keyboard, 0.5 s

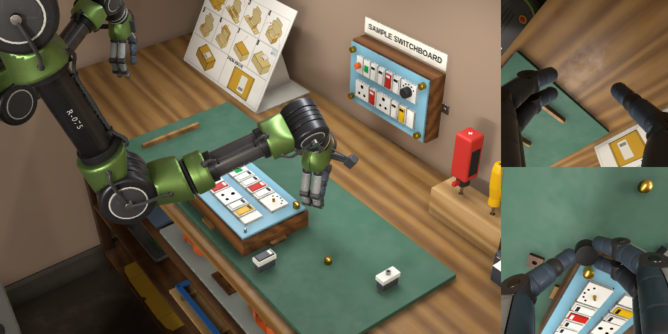R 91 899 1121, 0 100 0, -42 0 -91, 16, tips 0 -16 144, 12 16 146, -12 16 146. L -378 840 1644, 0 100 0, 23 0 97, 56, tips 0 37 146, 12 -36 146, -12 -36 147. Base. Camera 1006, -3 59 81, 100 6 0

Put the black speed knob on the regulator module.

R> a66 r1 w27 e1 x15
